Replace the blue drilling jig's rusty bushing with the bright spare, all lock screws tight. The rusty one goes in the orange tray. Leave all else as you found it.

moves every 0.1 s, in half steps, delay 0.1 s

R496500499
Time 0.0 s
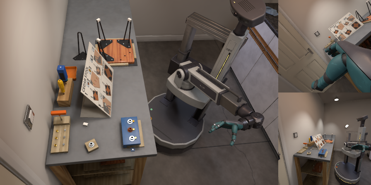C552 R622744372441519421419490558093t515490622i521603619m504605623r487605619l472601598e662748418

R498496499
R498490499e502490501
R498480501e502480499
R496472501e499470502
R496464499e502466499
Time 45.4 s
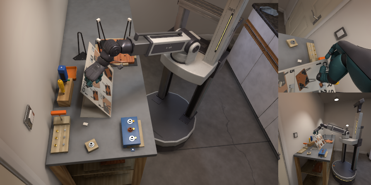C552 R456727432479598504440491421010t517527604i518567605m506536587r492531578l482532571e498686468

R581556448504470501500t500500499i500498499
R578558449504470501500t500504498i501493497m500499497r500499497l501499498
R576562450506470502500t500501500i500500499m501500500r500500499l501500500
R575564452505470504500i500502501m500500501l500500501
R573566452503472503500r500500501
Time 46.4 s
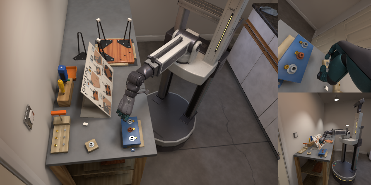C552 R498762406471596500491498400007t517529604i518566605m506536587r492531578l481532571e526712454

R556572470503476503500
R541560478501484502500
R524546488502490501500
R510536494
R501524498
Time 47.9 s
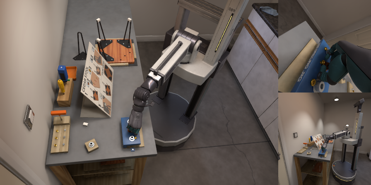C552 R509785400469595498507500400007t517529604i518566605m506536587r492531578l481532571e534732449

R498508499
hold
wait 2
Rt500503500i500496499
Rt500505500i500495499
Ri500495499
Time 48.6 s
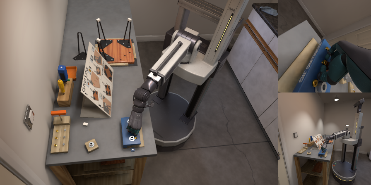C552 R509786400469595498507500400006t517530604i518565605m506536587r492531578l481532571e534733449

Rt500503500i501495499
Rt500502500i501495499
Rt500498499i500499499m500500499l501500500
Rm500500498r500500498l501500498
Rm500499497r500499497
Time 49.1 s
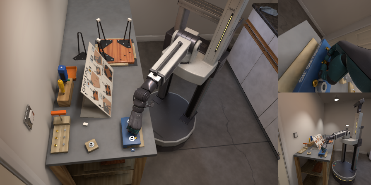C552 R509786400469595498507500400000t517533604i519559604m506536587r492531578l482532571e534733449

Rt500501500i500498499m500499497r500499497l501500498
Rr500499497l501500498
hold
hold
Rm500500499
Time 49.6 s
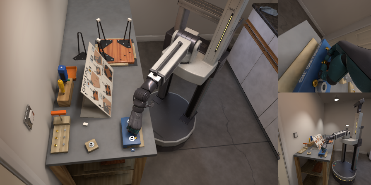C552 R509786400469595498507500400000t517533604i519559604m506535583r492530574l482532567e534733449

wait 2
R498498501
R498494501
R498488499
R498480501
R493472502
R486470505
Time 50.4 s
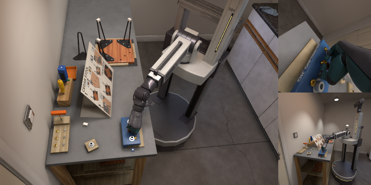C552 R509784400469595498507500400000t517533604i519559604m506535583r492530574l482532567e534731449

R468480512498504499500
R451492520498506499500
R448500523500506500500
R453504520500506500500
R470514512
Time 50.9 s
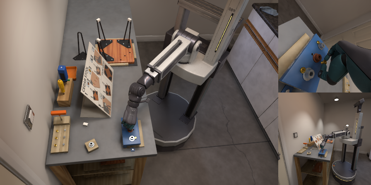C552 R501779404469595498504499400000t517533604i519559604m506535583r492530574l482532567e527728452

R486524505
R496524501
R498518499
R498510499
hold
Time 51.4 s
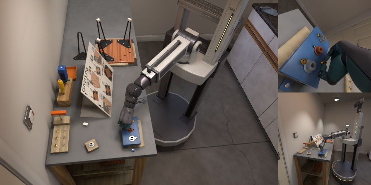C552 R497784406469595498502499400000t517533604i519559604m506535583r492530574l482532567e524732453

hold
R500502500503500503500
R501504498505500504500
R499504498
R498504499502500501500
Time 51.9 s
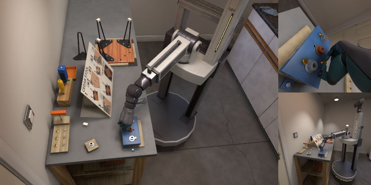C552 R497785406467595500502501400000t517533604i519559604m506535583r492530574l482532567e525732452

hold
hold
hold
Ri500499500
Ri500501500
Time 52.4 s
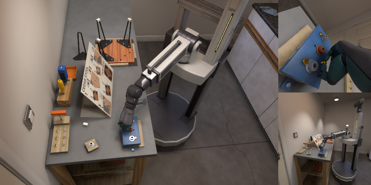C552 R497786406467594501502502400000t517533604i519559604m506535583r492530574l482532567e525733452

Rt500499500
hold
Rt500498500i500501500
Rt500498500i500502500
Rt500495501i499505501r500500501
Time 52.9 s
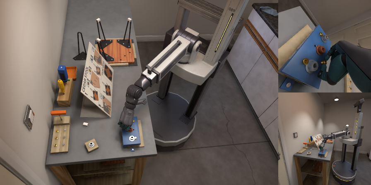C552 R497786406467594501502502400001t517532604i519560604m506535583r492530574l482532567e525733452

Rt499492501i498510501m500501502r500501502l500500502
Rt500494500
Rt500498500i499505501m500501503r499501502l500501502
Rl500501502
Rm500500502
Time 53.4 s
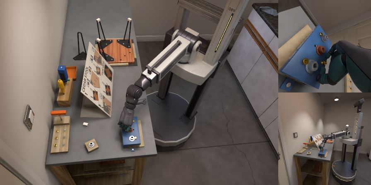C552 R497786406467594501502502400014t517524604i517571605m506536585r491531577l482532569e525733452

R498494499
R498484499
R501478498502504501500
R503476497501510504500
R508482492502518509500
R513492489501526513500
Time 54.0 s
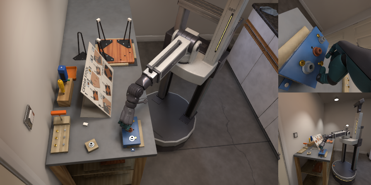C552 R497781405466594503499503400014t517525604i517571605m506536587r491531578l482532570e527729451

R518500486502532515500
R519500484502534517500
R519500483503534518500
R517500482503534518500
R514506487502528515500
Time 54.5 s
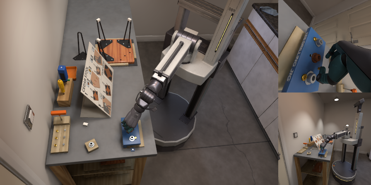C552 R502780402456588516470502405014t517525604i517571605m506536587r491531578l482532570e541730443

R508516492499518510500
R503522497
R499520498501502502500
R498516499
R498514501
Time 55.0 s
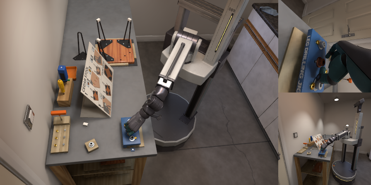C552 R504784401452584523456500410014t517525604i517571605m506536587r491531578l482532570e548735438

R498508501
hold
hold
E497509
E488533
E476565
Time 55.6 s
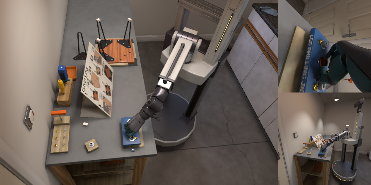C552 R504786401452584524456500410014t517525604i517571605m506536587r491531578l482532570e548736438

E465593
E461604
E465594
E476564
hold
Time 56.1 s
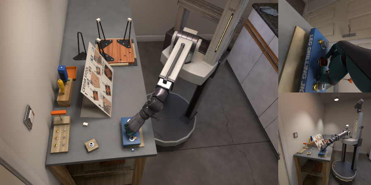C552 R504785401452584524456500410014t517525604i517571605m506536587r491531578l482532570e548736438

hold
hold
hold
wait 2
R496502500
hold
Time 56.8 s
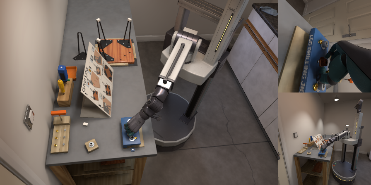C552 R504786401452584524456500410014t517525604i517571605m506536587r491531578l482532570e548736438

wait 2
Rt500504500i500496500
Rt501505500i501495500
Ri501495499
Rt500503500i501495499
Ri501495499
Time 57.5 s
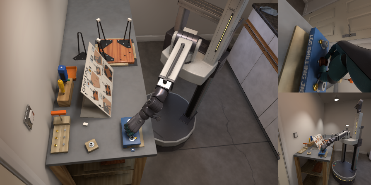C552 R504786401452584524456500410008t518529604i518566605m506536587r491531578l482532570e548737438

Rt500499499i501495499
Ri500499499
Rt500502498i500497498m500499498r500499498l501500499
Rt500505498i500495497m500498496r500499496l502499496
Rt500505498i501494497m500498496
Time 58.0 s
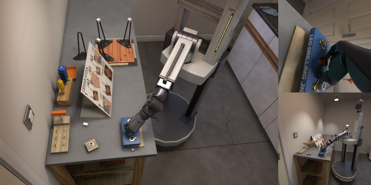C552 R504786401452584524456500410006t518529604i518563605m506536586r491531578l482532570e548737438

Rt500506498i501492496m500498496r500499496l502499496
Rm500498496r500499496l501499496
Rm500499496r500499496l501499496
Rm500499496r500499496l501500496
Rm500499496r500499496l501500497
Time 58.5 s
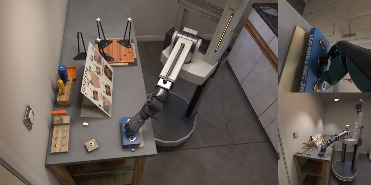C552 R504786401452584524456500410002t517531604i518564605m507533579r491529572l483530562e548737438

R496498500m500499496r500499496l501500497
R496494500m500499496r500499496
R498488500m500499496r500500496l500500498
R498482500
R498476500t500505498m500501498r500500497l500501499
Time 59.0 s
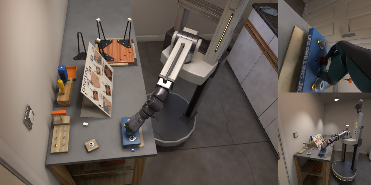C552 R504784401452584524456500410000t518531604i518562604m507531573r492528567l483530557e548735438

R498472500
R494464500500498498500m500501498r500500497
R486450499500494498500
R466442498502488498500
R440438496504478498500
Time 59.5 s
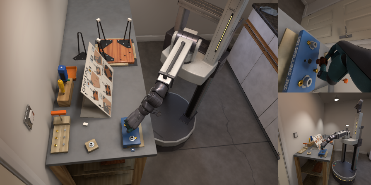C552 R502773400452585522459501409001t518532604i518562604m507532570r492528564l483531556e546728438

R418440493504472498500
R406444492502470498500
R402448490502470498500
R401452488502470500500
R399456488502470500500
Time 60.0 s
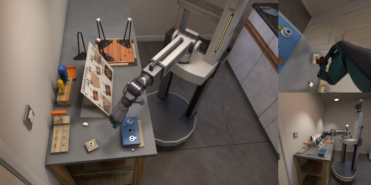C552 R479758398449585512484505401001t518532604i518562604m507532570r492528564l483531556e524714439

R399458488502470500500
R399456488502470500500
R400458492500468500500
R398458500500466500500
R397458510500466500500
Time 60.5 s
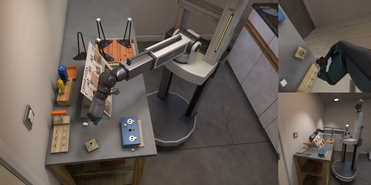C552 R452746394448586498514506401001t518532604i518562604m507532570r492528564l483531556e493703439

R399460520500468498500
R400462534498470498500
R405464546496470498500
R411468555496472500500
R414470565496474500500
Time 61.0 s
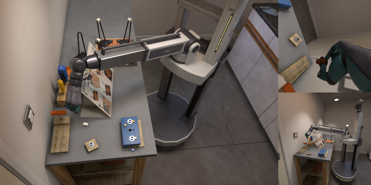C552 R426736402453586481542504410001t518532604i518562604m507532570r492528564l483531556e459694446

R418472571496476500500
R430474568496480500500
R444480559496484500500
R464488540496490500500
R483494519
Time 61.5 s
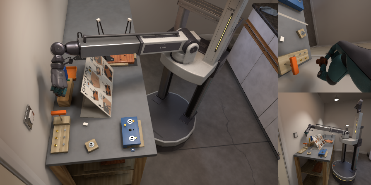C552 R407729419457585469559500419001t518532604i518562604m507532570r492528564l483531556e434689463

hold
R500500498502500500500
R500500498
Rt499505496i501493497
hold
